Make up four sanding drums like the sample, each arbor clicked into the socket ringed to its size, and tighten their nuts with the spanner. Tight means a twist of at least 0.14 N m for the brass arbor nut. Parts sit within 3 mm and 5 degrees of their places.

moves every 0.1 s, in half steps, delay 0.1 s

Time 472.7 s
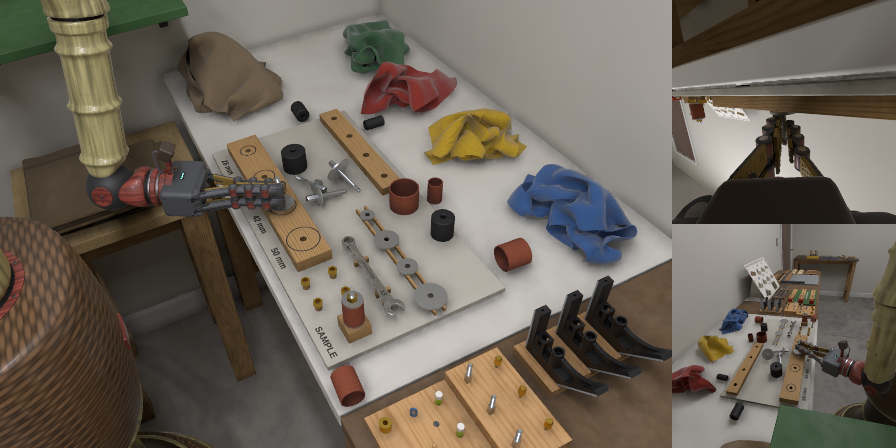C544 R462661439599506492508501600006e398552456

R498512496500500504500
R500518496
R500522496
hold
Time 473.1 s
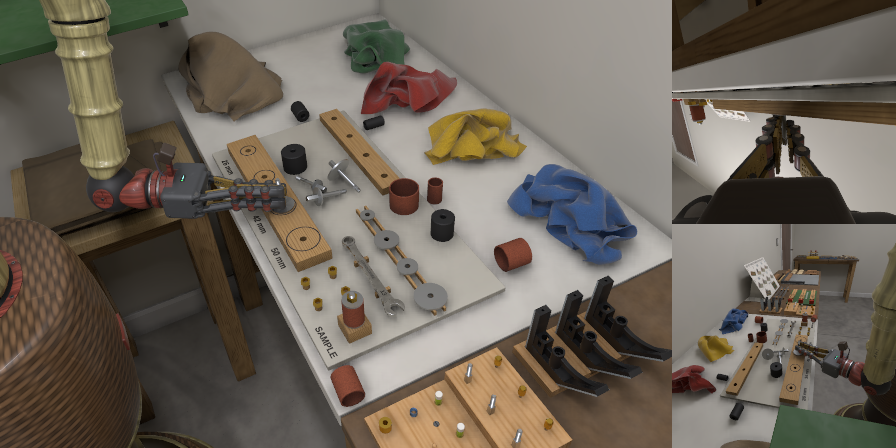C544 R462661439600506492508500600006e399553457

R498518496500500508500
hold
hold
R498510496500500506500
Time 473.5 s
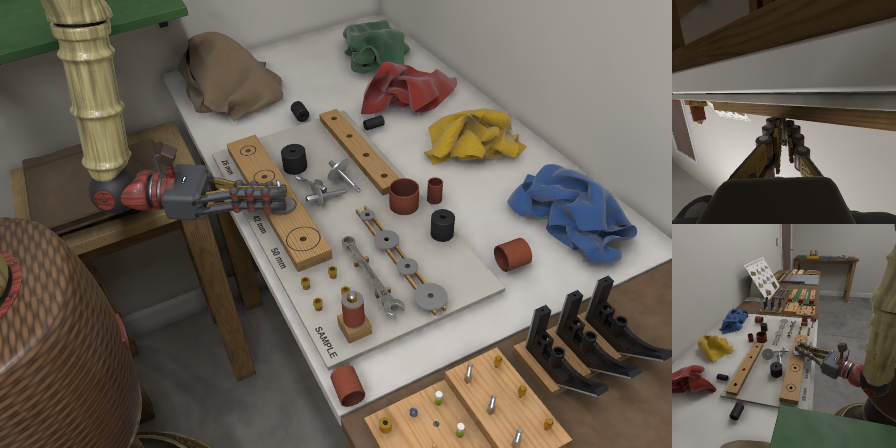C544 R462662439599505492508501600006e399554457

R498504496
R498498496500500504500
R498492496
hold
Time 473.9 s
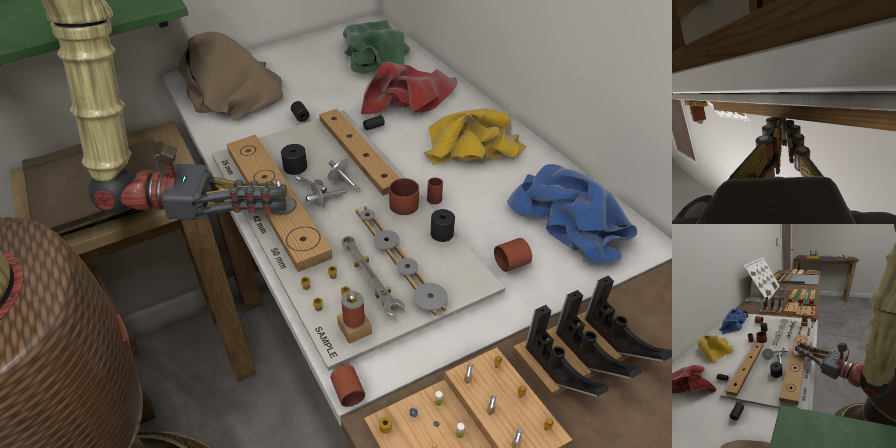C544 R462662439599506492508501600006e399554457

hold
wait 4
R498494496500500500518
hold
hold
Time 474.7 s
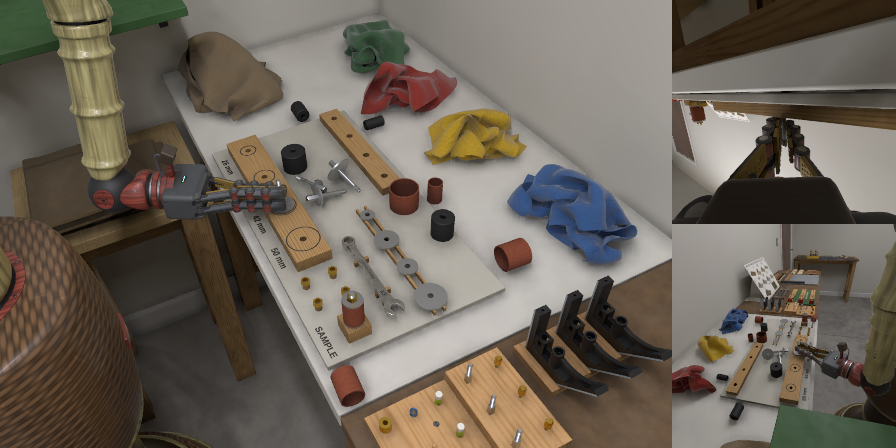C544 R462662439599507492508501600006e398553457

hold
hold
hold
R500498498
hold
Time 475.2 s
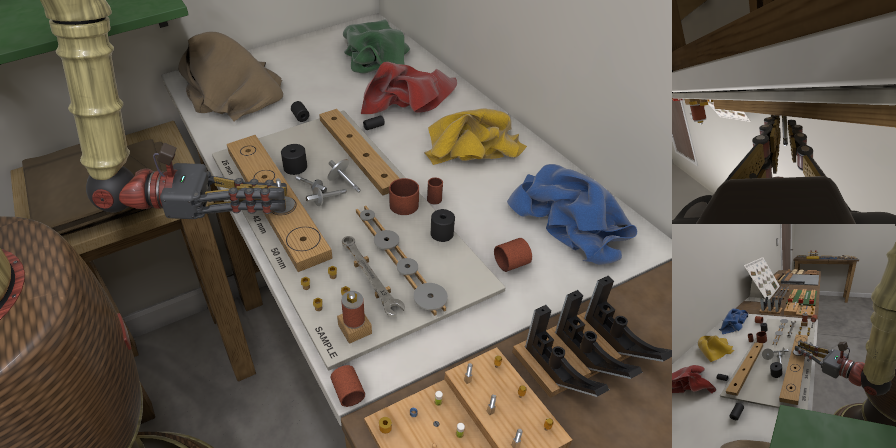C544 R462661438599506492508501600016e398553456

hold
hold
hold
R486492498
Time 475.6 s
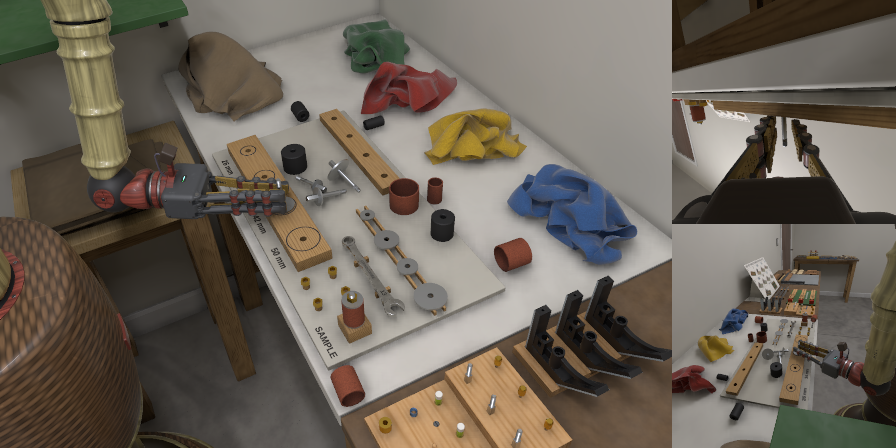C544 R462662439599507492508501600025e398553457

R476484498502502500524
R484460496508508504500
R502434492516516508500
R528422486526526512500
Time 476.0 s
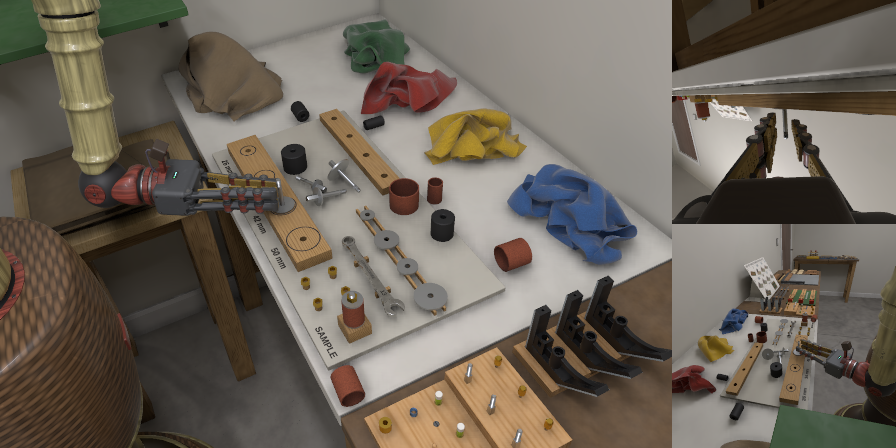C544 R459656439599509488512498599025e394543453

R546430482532532514500
R558458482536536516500
R560486482536538516500
R560500482536538516500
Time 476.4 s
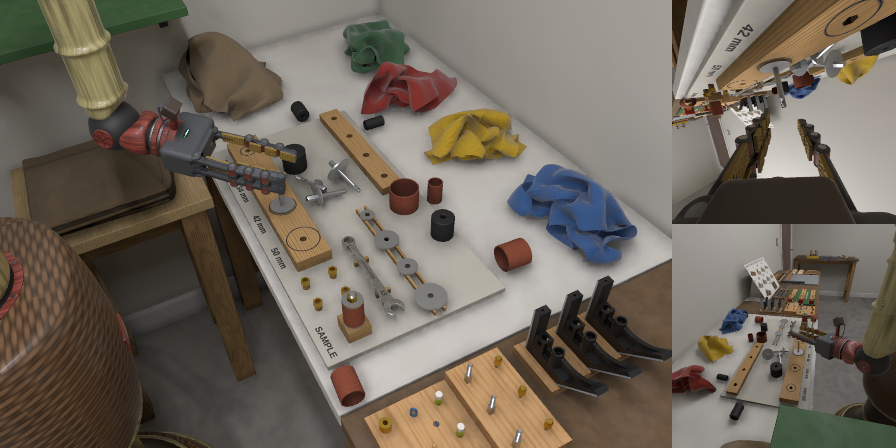C544 R467645436593522472533480592049e396526442

R558504482538538518500
R556504480538538518500
R556504478538538518500
R558504480538538516500
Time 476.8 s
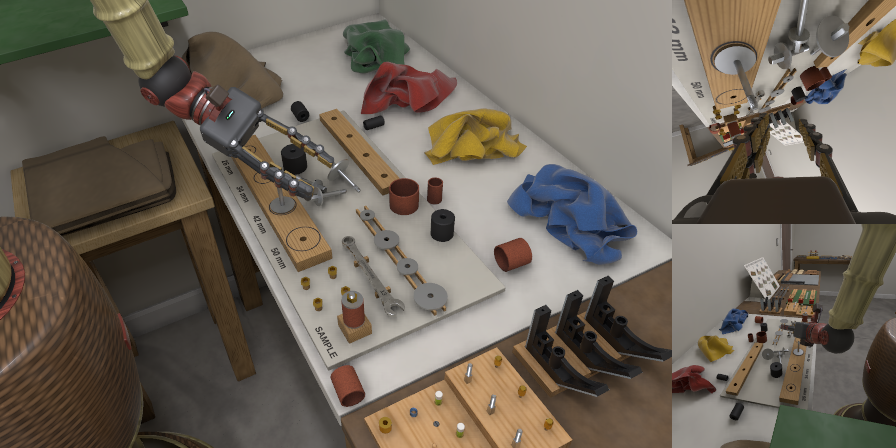C544 R482647432576546454563462568049e406517430

R558504482538538516500
R558504482538538518500
R556504482538538518500
R556506482538536518500
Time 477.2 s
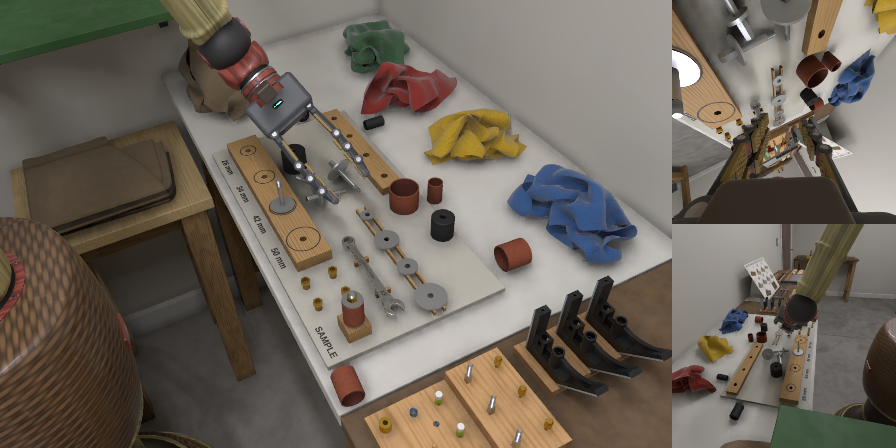C544 R493649429558565451582457539049e412514424

R556504482538536516500
R558504482538538516500
R558504482538538516500
R556506482538538518500
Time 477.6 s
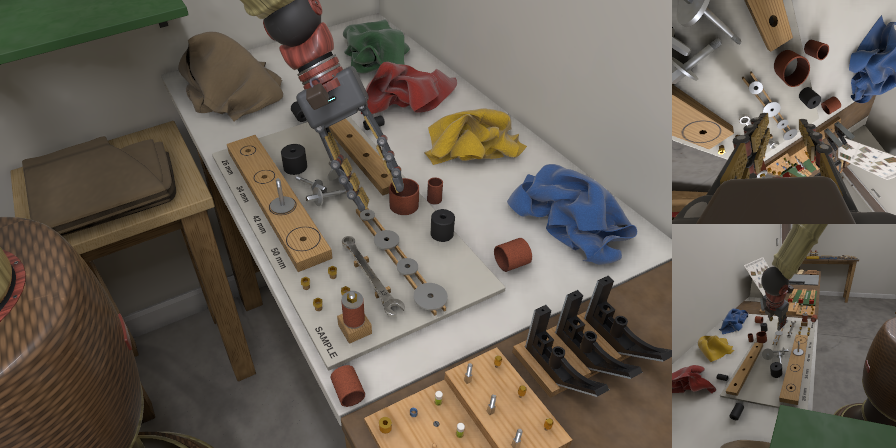C544 R505651426535584458593462502049e422514415

R556506484538538518500
R556504484538538516500
R554504484538536516500
R552504486536534514500
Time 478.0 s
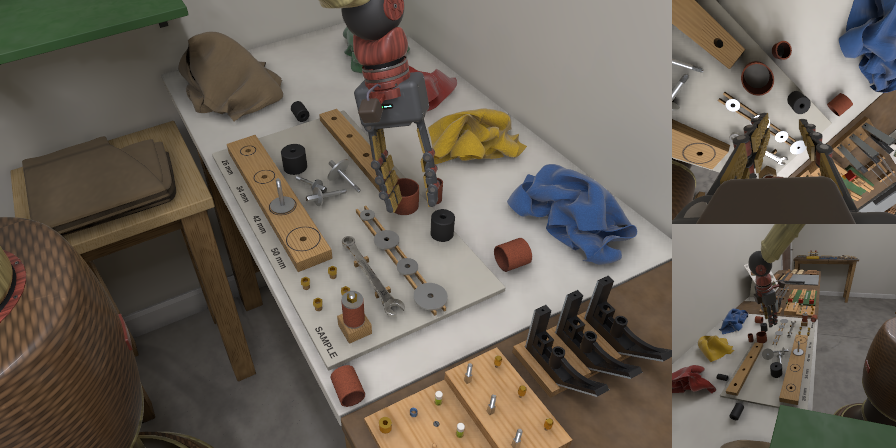C544 R520653423512597479591481463049e437519404

R546504488532530512500
R532502490524522510500
R518498494516514506500
R506496498
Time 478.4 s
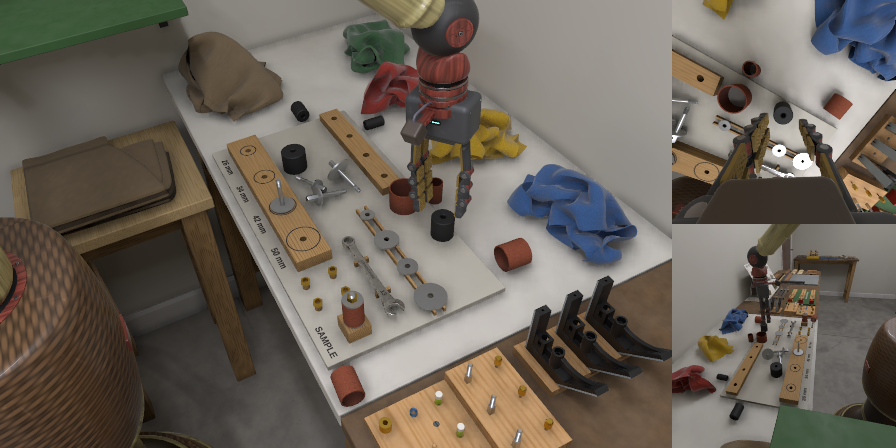C544 R528654421501600497583497445049e444523399

R498498500502502500500
hold
hold
hold
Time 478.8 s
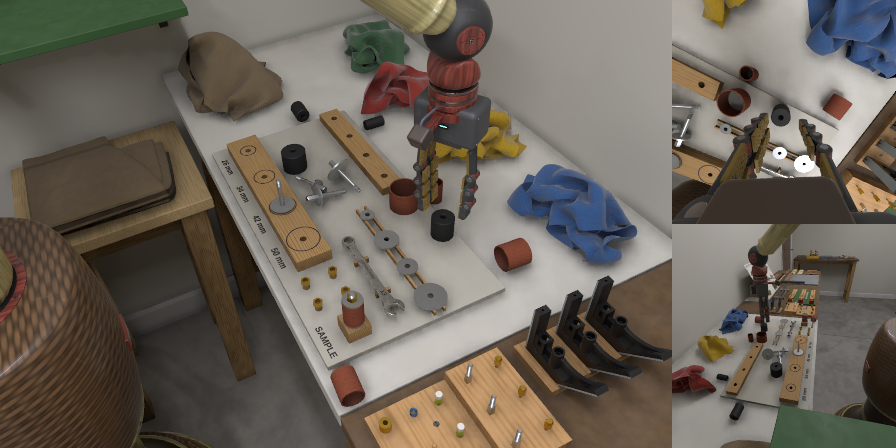C544 R529654421500600500582500442049e445524397

hold
hold
R496496500
hold
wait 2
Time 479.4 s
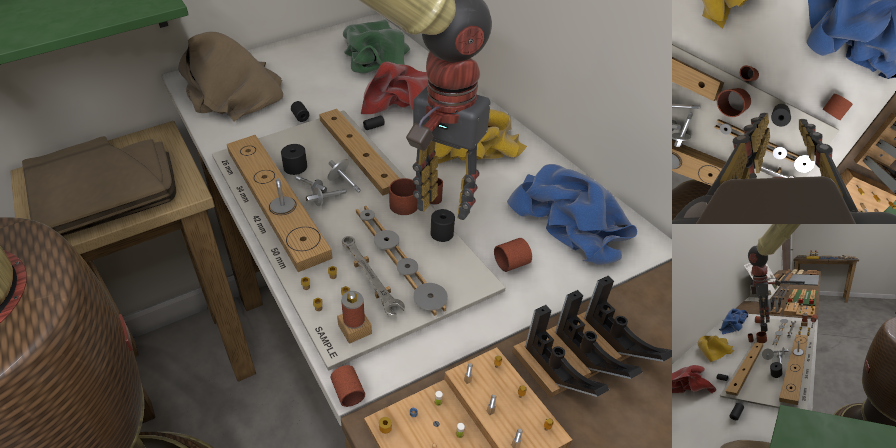C544 R529654421500600500582500442049e445524397

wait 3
R498510506
R496522510
R496538508498500500500
R498542504
R498536502
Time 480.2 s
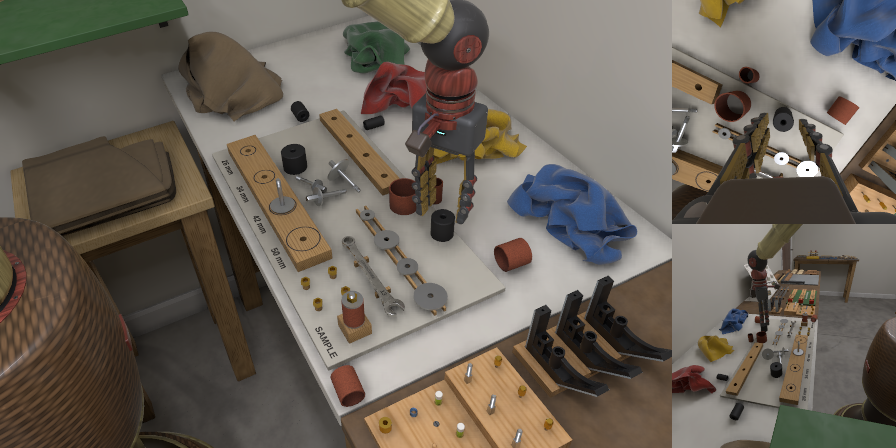C544 R529659422500600500582500442049e446527399

R500520500
R498506498
R496500498
hold
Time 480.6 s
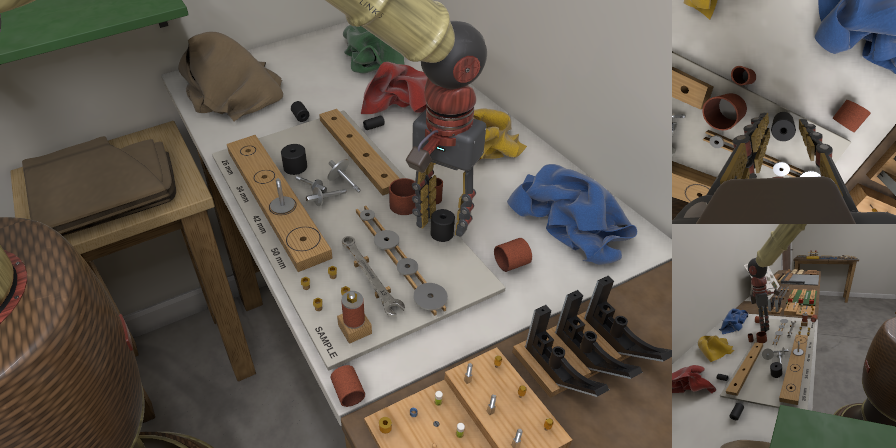C544 R529665423500600499582500442049e448530400

R498498500500500500480
R498498500
hold
hold
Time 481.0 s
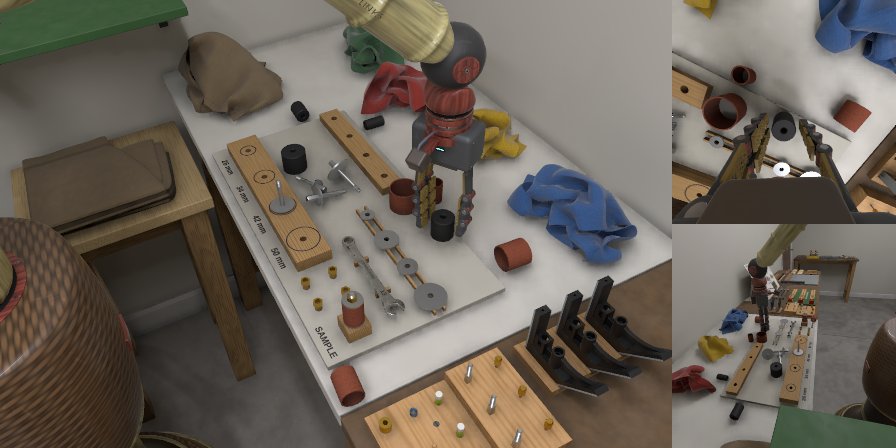C544 R529665423500600499582500442049e449530400

hold
hold
hold
hold
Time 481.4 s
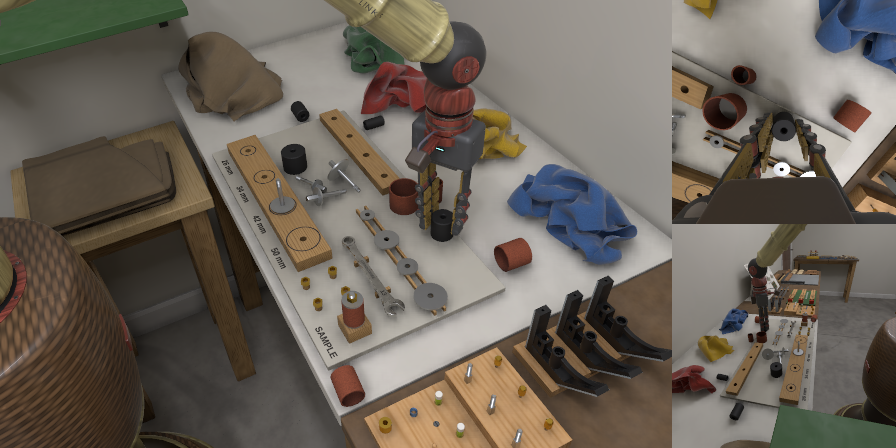C544 R529665423500600499582500442035e448530400

hold
R498496500500500500493
hold
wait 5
R498484498
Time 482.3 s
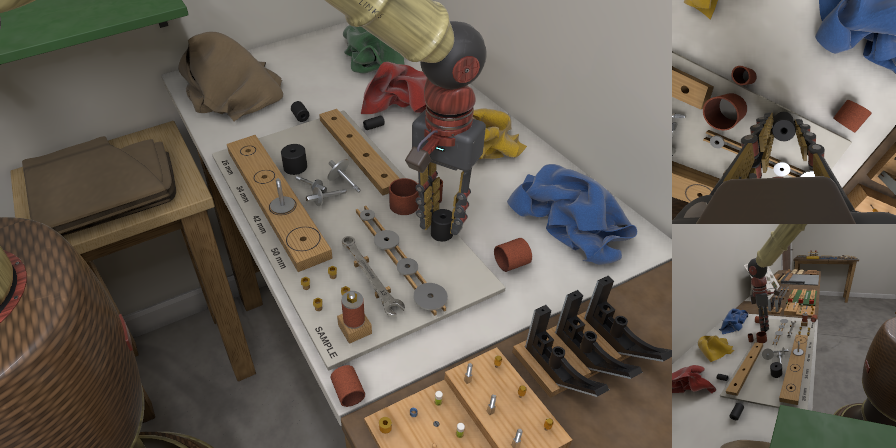C544 R529665423500600499582500442034e448530400

R492468500
R470454506500498500500
R442448512500496500500
R414452520500494500500
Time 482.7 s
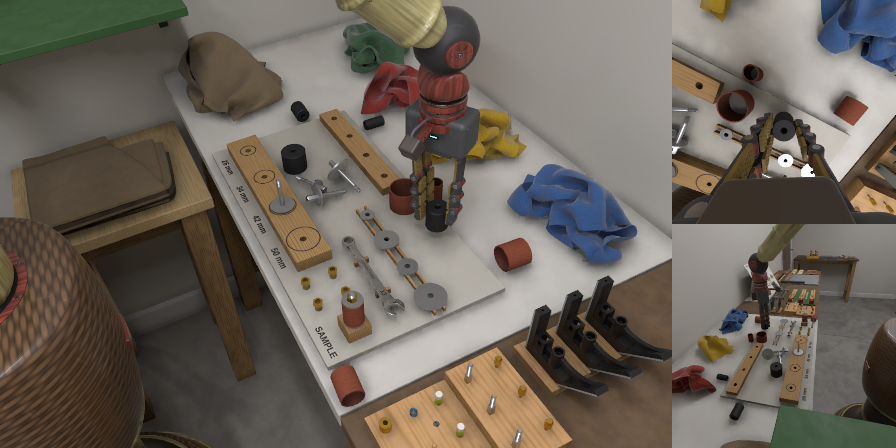C544 R525659424500600500582500443034e445526399

R396460523500492500500
R392468525500492502500
R392468525500492502500
R392468525500492502500
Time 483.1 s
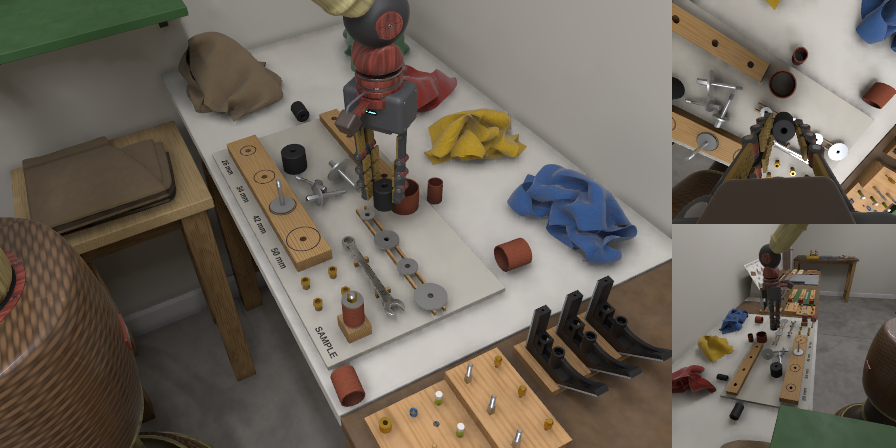C544 R504651429501600499585499448034e431513400

R392468525502492502500
R392468523502490502500
R394468523500490502500
R398470521500492504500
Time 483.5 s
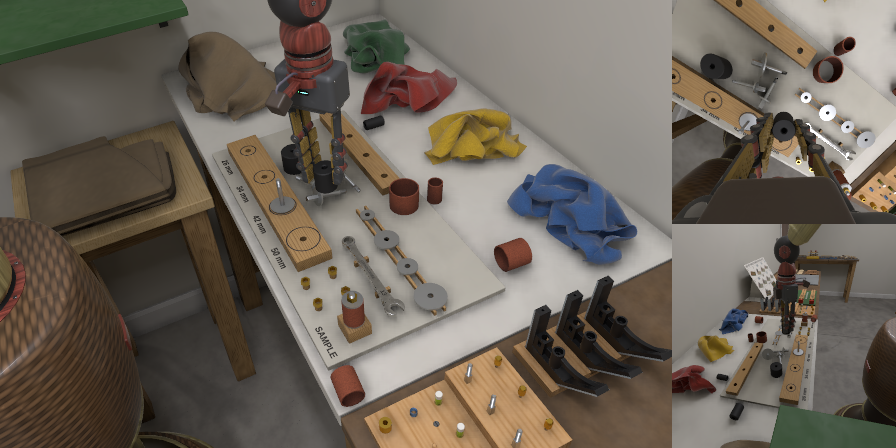C544 R481644434501600500588499453034e414502400

R412474520500494504500
R440488514
R468502508502498502500
R488506502
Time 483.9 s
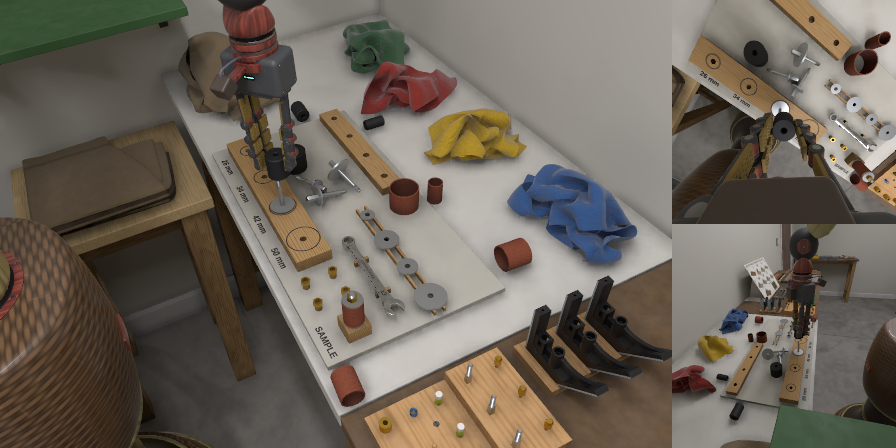C544 R465641438500600500590499457034e402496399

hold
R498498496500500500500
hold
hold
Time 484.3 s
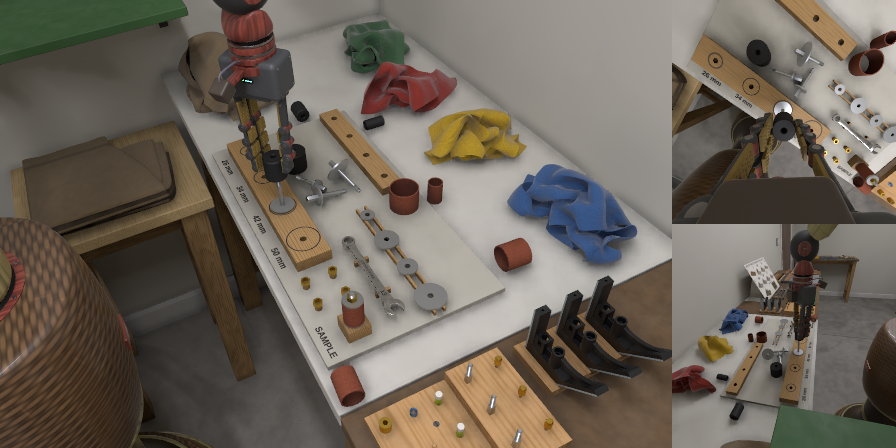C544 R464642438500600500590500457034e402496399

hold
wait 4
R500496496
hold
hold
